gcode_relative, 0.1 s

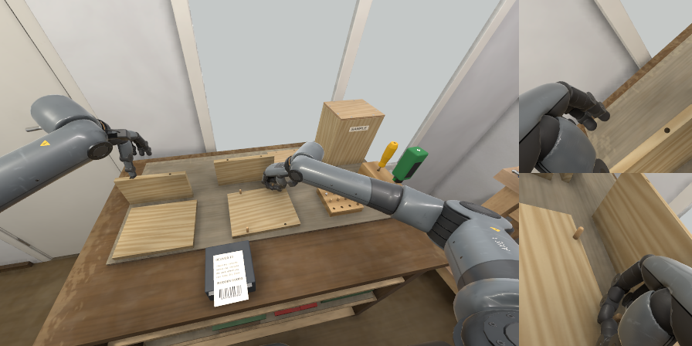R 615 -131 31, 0 0 -100, 68 73 0, 0, tips 17 41 106, 24 49 108, 6 45 64, -14 43 57. L 622 290 207, 0 0 -100, -100 5 0, 85, tips 17 4 124, 28 -97 125, 6 -98 124, -17 -97 121. Base. Head -8 43. Camera 132 -11 574, 73 -10 -68, -14 -99 0

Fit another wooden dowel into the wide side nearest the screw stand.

T1 G91 G1 X0.0 Y0.0 Z0.0 A0.0 B0.0 C0.0 S3.5
T1 M100 (thumb) -0.5 -4.5 0.4
T1 M100 (index) 0.5 5.2 0.4
T1 M100 (middle) 0.0 0.8 2.2
T1 M100 (ring) 0.0 0.3 1.7
T2 G91 G1 X0.0 Y0.0 Z0.0 A0.0 B0.0 C0.0 S84.7
